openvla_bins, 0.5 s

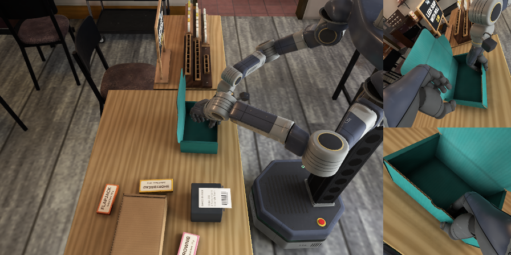R 116 -23 1358, 28 72 64, -96 27 11, 0, tips 17 40 124, 21 54 126, 4 52 124, -12 48 122, -28 50 109. L 60 -22 1105, 4 60 80, 47 69 -54, 24, tips 15 -27 124, 21 -66 125, 4 -66 125, -12 -67 122, -27 -69 109. Base. Camera 1843, 0 -65 -76

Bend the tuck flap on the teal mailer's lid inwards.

128 128 128 128 128 128 0 128 128 128 128 128 128 128 129 128 128 127 127 128 128 128 124 104 105 157 83 78 63 128 128 128 128 128 128 128 128 128 128 128 128 128 128 128 128 128 128
